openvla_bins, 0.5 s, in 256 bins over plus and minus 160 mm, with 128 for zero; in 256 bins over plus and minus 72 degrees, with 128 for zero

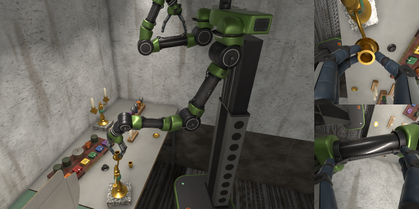R 108 -479 1335, 1 87 49, -100 4 -5, 126, tips 0 -75 146, 12 74 147, -12 74 147. L -223 273 1174, 2 87 49, -95 -13 27, 26, tips 0 23 145, 12 -20 146, -12 -21 146. Base. Camera 1854, -1 -87 -49

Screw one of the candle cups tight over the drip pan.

128 128 128 128 128 128 255 128 128 128 128 128 128 128 128 128 127 128 128 128 123 125 8 128 114 122 128 140 124 128 140 124 128 128 128
